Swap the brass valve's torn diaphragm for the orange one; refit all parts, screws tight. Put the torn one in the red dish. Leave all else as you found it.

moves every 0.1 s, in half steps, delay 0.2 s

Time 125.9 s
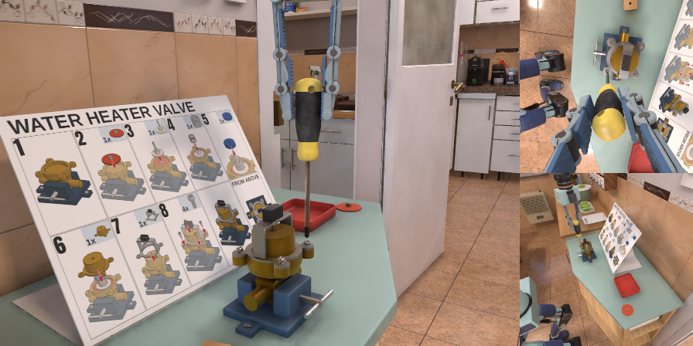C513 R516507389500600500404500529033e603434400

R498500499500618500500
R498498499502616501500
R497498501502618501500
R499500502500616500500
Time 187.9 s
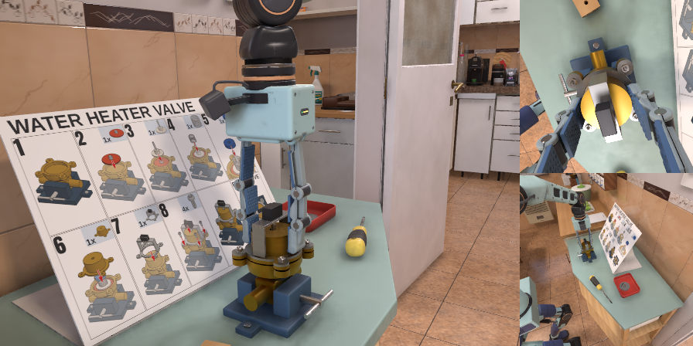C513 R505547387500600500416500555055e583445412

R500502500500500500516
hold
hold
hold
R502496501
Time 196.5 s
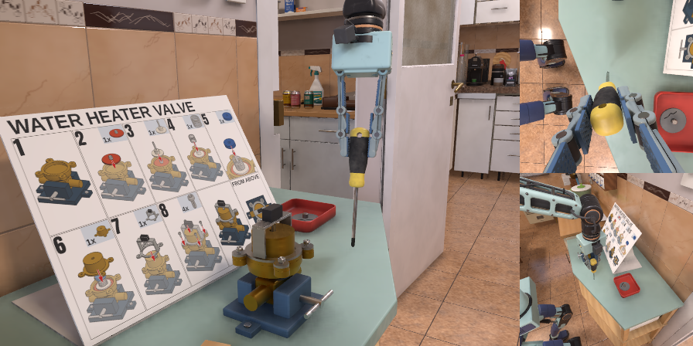C513 R542528439494598481405500530032e617432407

R456456422506512496500
R457458420506514496500
R457460420506512496500
R456460417505512498500
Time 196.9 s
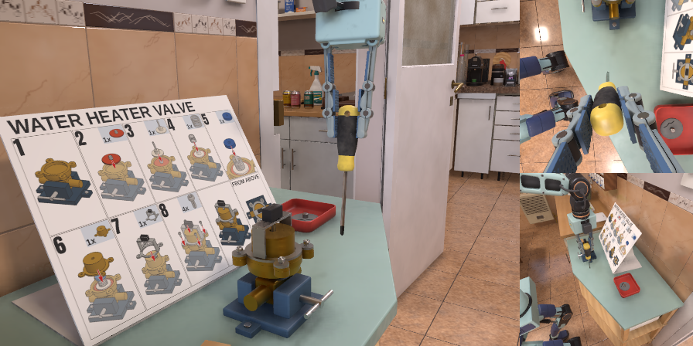C513 R534517423496599487408501539031e617431401

R456462422505512498500
R461468426506512496500
R463476436505512498500
R468484444505510498500
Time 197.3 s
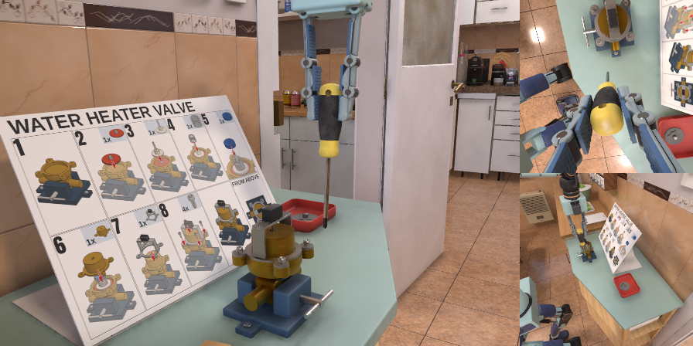C513 R524508405498600493412501548031e613432400

R474492454505510498500e468510512
R482502466504508500500e476508509
R490508478504506500500
R496508489502504501500
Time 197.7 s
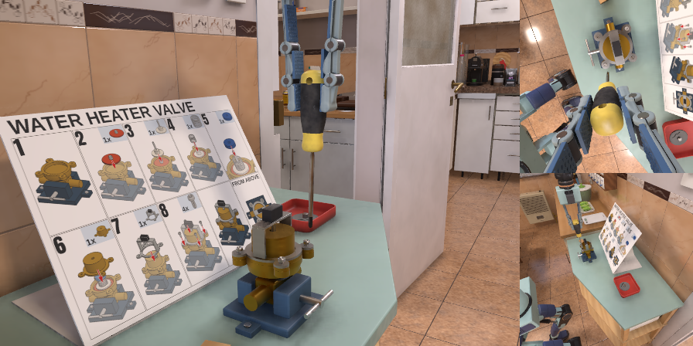C513 R517505392500600498417501555031e605434403

hold
hold
R500498500
R500500500500494500500
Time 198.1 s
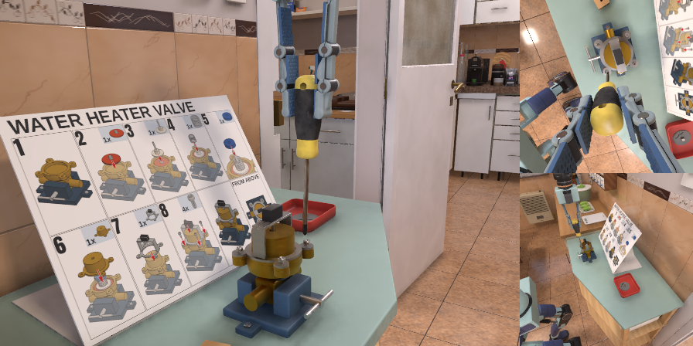C513 R516506389499600500418499558031e603435403

R502506501498462499500
R504512502499434497500
R502514501
R500514500500502500500
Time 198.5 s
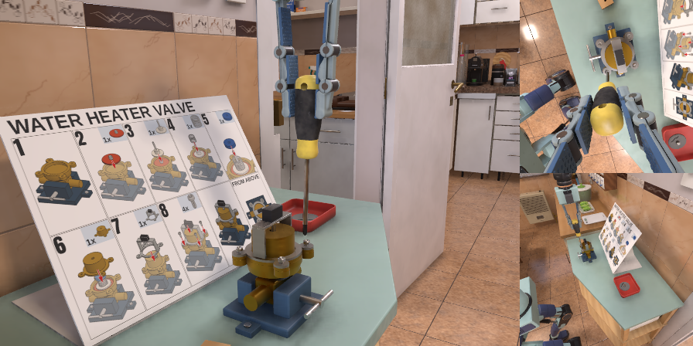C513 R516506389500600500412500547031e603435404

R500510500500550500500
R499508497500588500500
R497506497501604498500
R496506498501608498500
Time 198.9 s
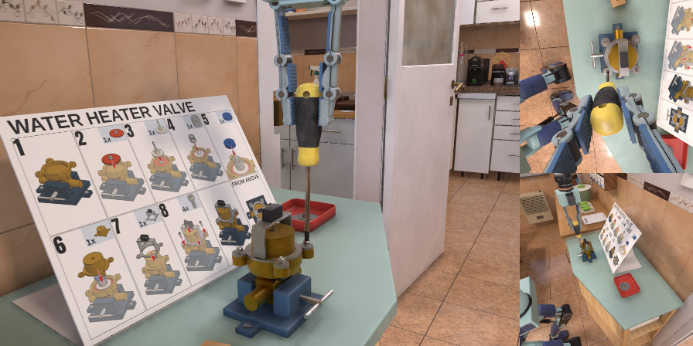C513 R516508389500600499411500546031e602435404

R497506501500606500500
R499506502500608500500
R497506501500608500500
R497506501501610498500
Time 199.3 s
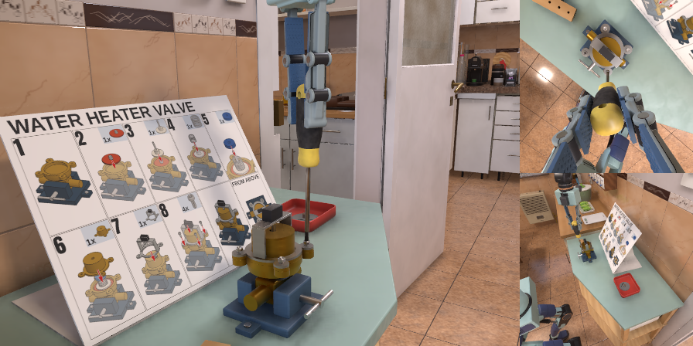C513 R516508389500600500470500595031e602434401

R497506501501610498500
R499506502501608498500
R499506502500608500500
R501506503500608500500
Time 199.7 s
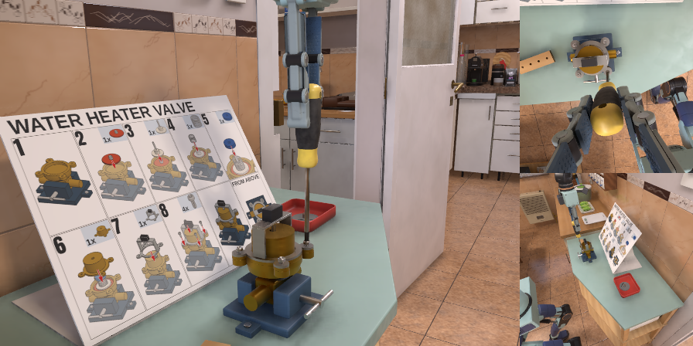C513 R515508389500600500549500587031e602434399

R501506503501608498500
R499506502501608498500
R501506503501608498500
R501506503501608498500
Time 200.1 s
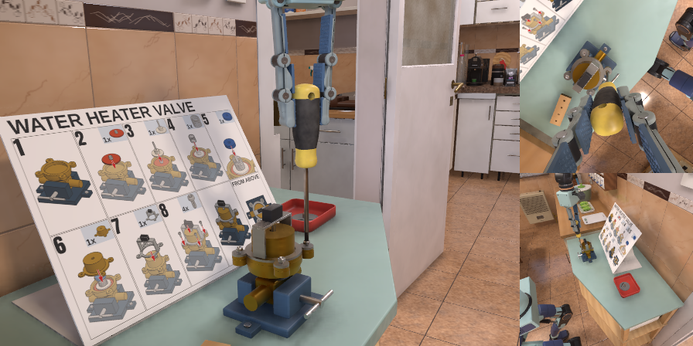C513 R515509389500600500597500525031e602434397

R503506503501608498500e499500502
R502506501501602498500
R502498501500562500500
R502490501500516500500
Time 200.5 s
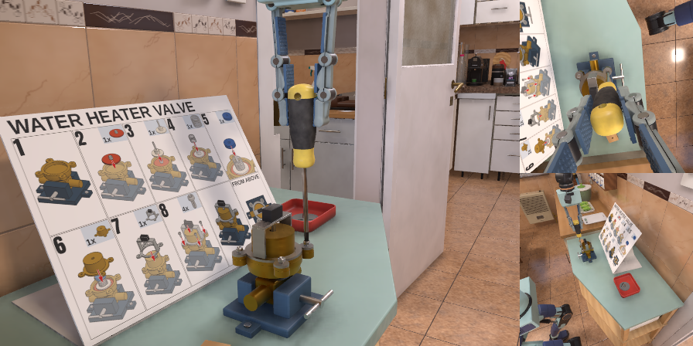C513 R515509390500600500584500446031e602434396

R500488500498456499500
R498494499498406499500
R496500498500386500500
R499500497500384500500
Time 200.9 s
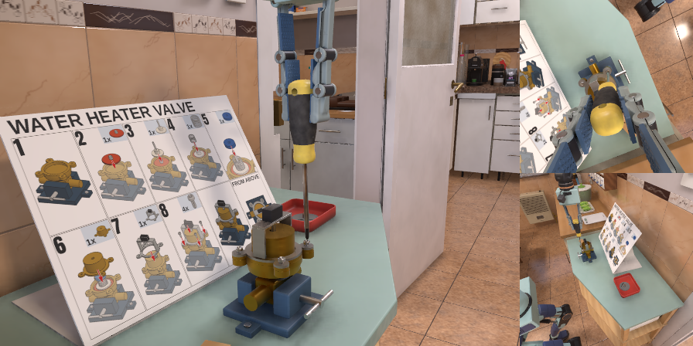C513 R515507390500600500577500437031e603434396

R499498497500384500500
R499500497499384502500
R501500498497382501500
R503498499500384500500
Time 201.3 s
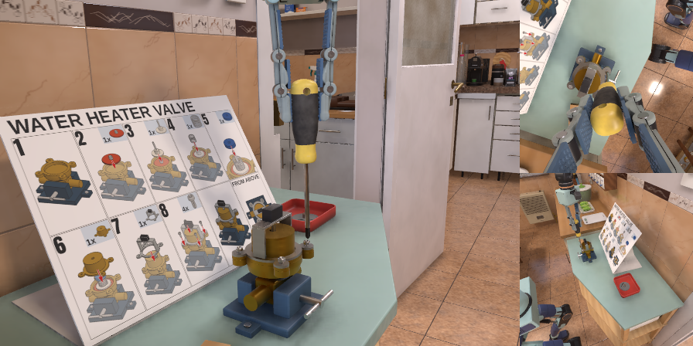C513 R515507390501600500598499519031e602434398

R501500498500382500500
R502500496500382500500e498502514
R503500497500382500500
R504500500500384500500
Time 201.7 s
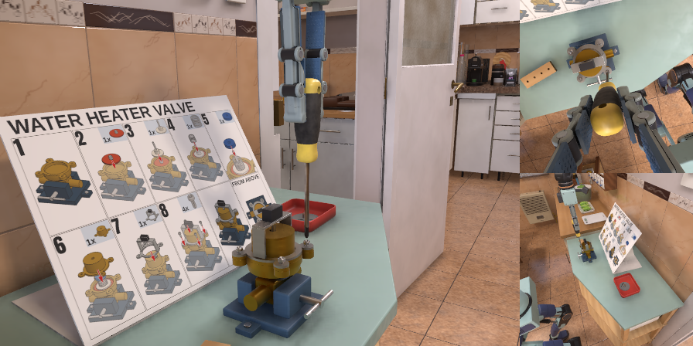C513 R515507389500600500547500588031e602434399

R503500499498384499500
R502500501498382499500
R501500503500384500500
R504500502499382502500
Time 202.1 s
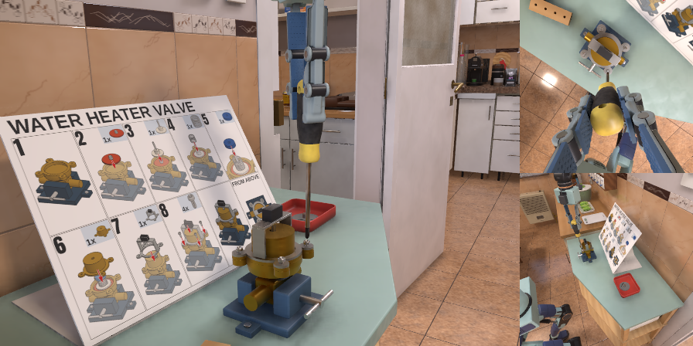C513 R516507389500600500459501591031e602434402

R504500502499380502500
R501498503500382500500e499504522
R501498503500384500500
R500500504500390500500
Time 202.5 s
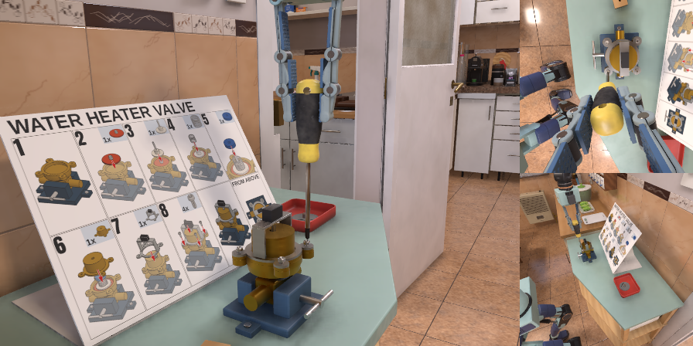C513 R516507389500600500403500524031e603435404

R501500503500432500500
R500500500500478500500
hold
hold
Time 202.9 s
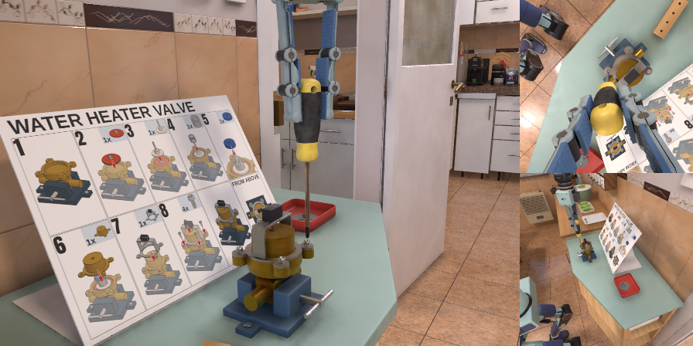C513 R516507390500600500412500453031e602435408

R499502502500462500500
R498504504499430502500
R498510504499454502500
R500512500500502500500
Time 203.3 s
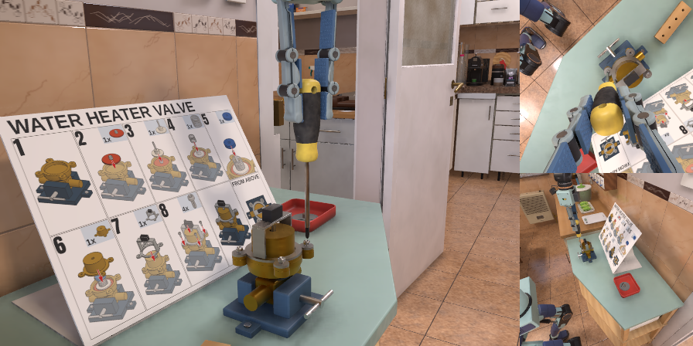C513 R516507390500600500418500442031e602436408

R501510498500554500500
R501506498500596500500
R500506496501612498500
R498506495501614498500
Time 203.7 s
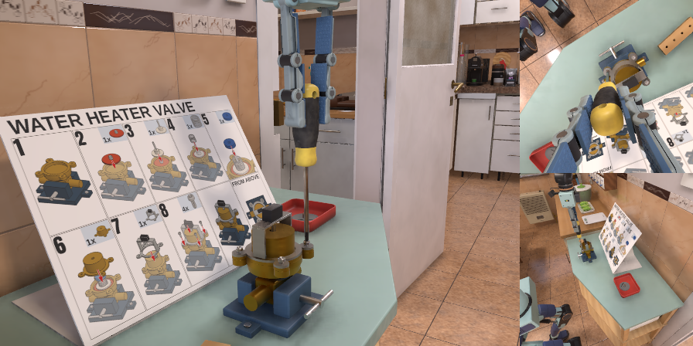C513 R516509390500600500420500440031e602436409

R499506497500614500500
R499506497500616500500
R496506498500616500500
R496506498500616500500
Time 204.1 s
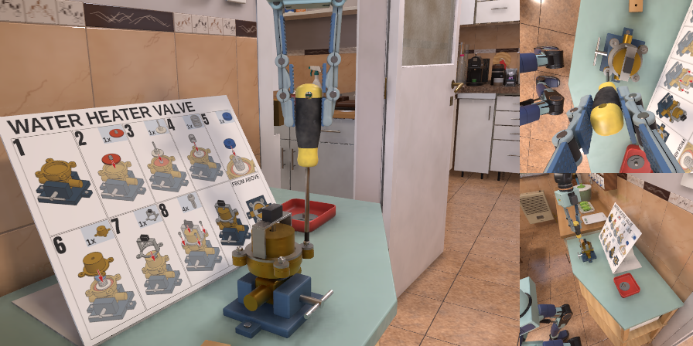C513 R516509389500600500402500521031e603435404

R496506498500614500500
R496506500500614500500
R496508500500616500500
R497508501500616500500e499502497
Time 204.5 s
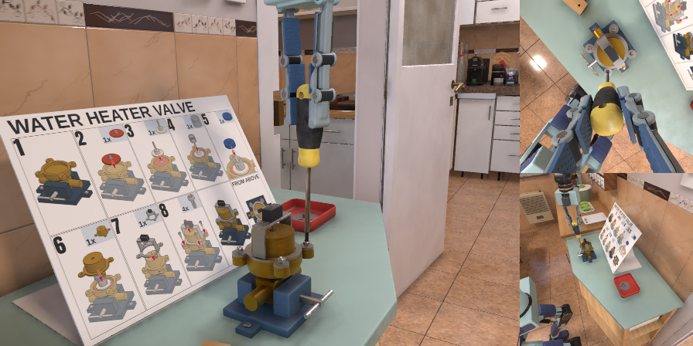C513 R516509389500600500453500588031e602434401

R497508501500614500500
R497508503500616500500
R497508503500616500500
R498508504500616500500
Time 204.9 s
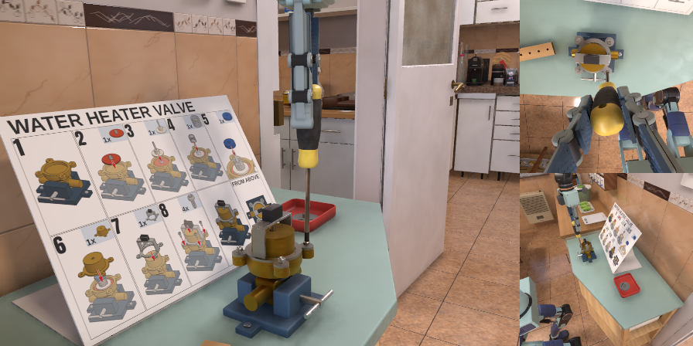C513 R515509389500600500537500593031e602434400

R498508504500616500500
R499508502500614500500
R499508502501612498500
R501508503500616500500
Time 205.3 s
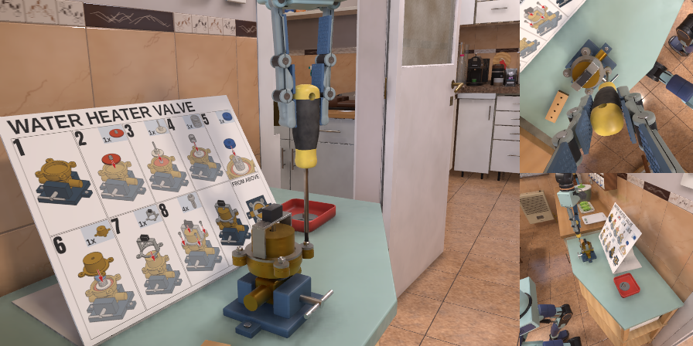C513 R515509390500600499595500531031e602434398

R501508503500618500500
R502506501500606500500
R500498500501568498500
R500490500500518500500
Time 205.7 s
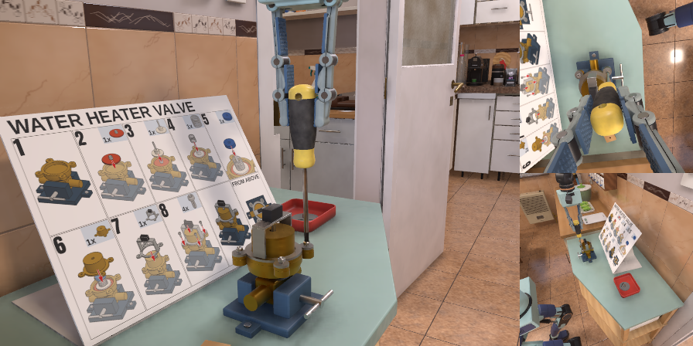C513 R515509390500600499586500448031e603434396

R500490500500456500500
R499494497500406500500
R496500498500386500500
R498500499500384500500
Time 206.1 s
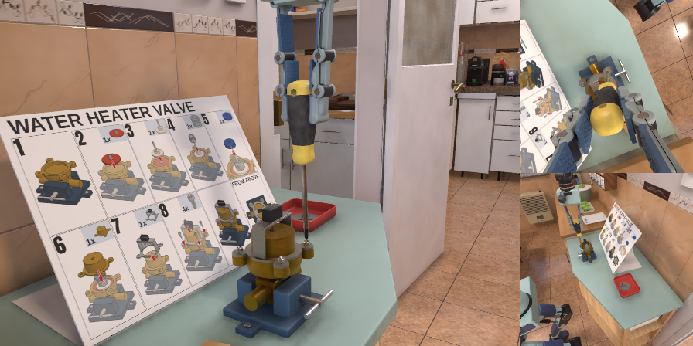C513 R515507390500600499577500437031e603434396

R501498498499382502500e501500513
R500498496499382502500
R501500498500384500500
R501500498500384500500
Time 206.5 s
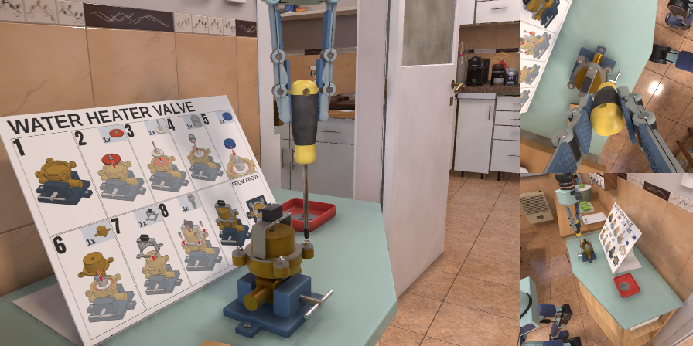C513 R515507390500600500598500521031e602434398

R501500498500384500500
R503500497500384500500
R503500497500384500500
R503500499500384500500
